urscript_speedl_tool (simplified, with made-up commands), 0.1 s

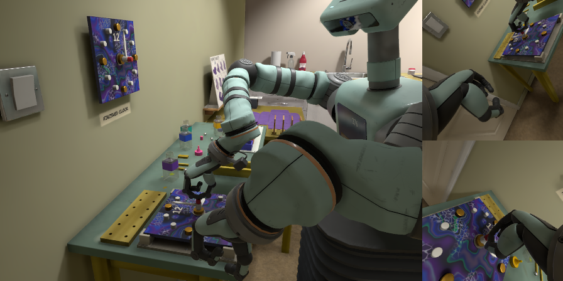R -34 366 602, 0 100 0, -100 0 6, 0, tips 14 34 91, 16 43 91, 6 36 61. L 7 287 295, 0 100 0, 82 0 -58, 8, tips 15 -25 90, 15 -54 91, 6 -37 62. Base. Camera 430, 0 34 94, 100 1 0

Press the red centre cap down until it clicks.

right: speedl(in_tool([0.001, -0.001, 0.025, 0.00, 0.00, 0.00]), a=5)
right: rq_move(255)
right: set_thumb([0.005, 0.015, -0.003])
right: set_index([0.008, -0.012, -0.002])
right: set_middle([0.000, 0.000, 0.000])
left: speedl(in_tool([0.001, 0.004, -0.001, 0.00, 0.00, 0.00]), a=5)
left: rq_move(230)
left: set_thumb([0.000, 0.000, 0.000])
left: set_index([0.000, 0.000, 0.000])
left: set_middle([0.000, 0.000, 0.000])
set_base([0.000, 0.000, 0.00])
